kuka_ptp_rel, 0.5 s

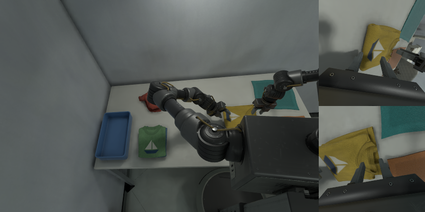R joints 85 11 -117 96 -55 -6 -13, 468 -66 62, -2 13 -99, 12 -98 -13, 40. L joints 72 44 -113 109 -23 -5 -30, 440 130 64, 7 -64 -77, 10 -76 64, 51. Torso joints 796. Base. Camera -161 329 1074, 53 19 -83, 13 -98 -14

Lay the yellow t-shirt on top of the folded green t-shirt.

R: PTP_REL {A1 -2.95, A2 -0.72, A3 -1.28, A4 -3.00, A5 1.42, A6 -1.42, A7 -2.13}
L: PTP_REL {A1 -2.20, A2 -0.86, A3 -0.11, A4 -2.31, A5 1.62, A6 -0.03, A7 -2.15}
